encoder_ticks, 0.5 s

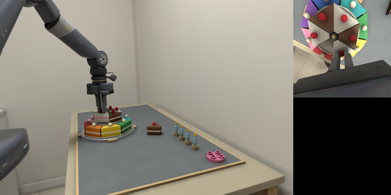R joints -44 44 83 0 53 163, 407 334 133, 0 0 -100, 87 -49 0, 14. Torso joints 548. Base. Camera 484 -577 348, 14 97 -19, 99 -15 -5
1551,2551,2995,2052,2647,3902,14,548,0,0,2048

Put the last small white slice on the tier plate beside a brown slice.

1551,2561,2997,2052,2634,3902,10,548,0,0,2048
